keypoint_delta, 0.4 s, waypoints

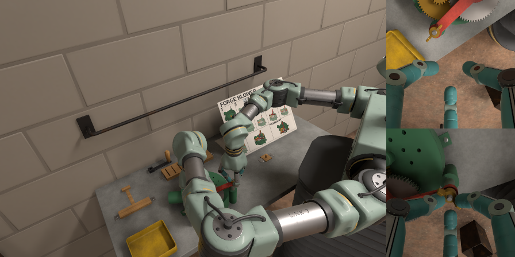R 84 740 652, 0 100 0, 92 0 -38, 16, tips 0 -17 145, 14 8 144, -13 7 144. L -53 676 523, 0 100 0, 91 0 42, 36, tips 0 26 146, 22 -13 147, -23 -13 147. Base. Camera 876, -6 59 81, 100 10 0

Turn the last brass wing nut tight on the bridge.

R495499500504500521497500480t500495503i504503503m496503503 L500500500496500498504500502t500500500i500501499m500500500 B500500500
